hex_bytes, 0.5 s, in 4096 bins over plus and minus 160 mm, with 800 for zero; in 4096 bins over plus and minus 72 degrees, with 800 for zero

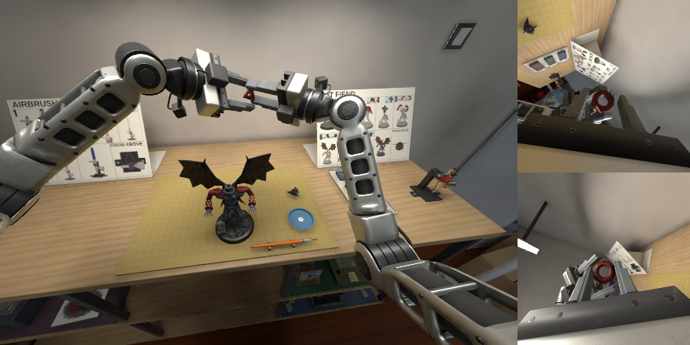R -10 119 434, -88 -6 47, 21 84 50, 38. L -30 123 433, 73 35 58, -20 -71 67, 52. Base. Head 0 40. Camera 454, 0 64 76, 100 0 0

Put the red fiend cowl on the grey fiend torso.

78B7B97D27BE7BA7B7FF28707C64638077767FF861800800800800800
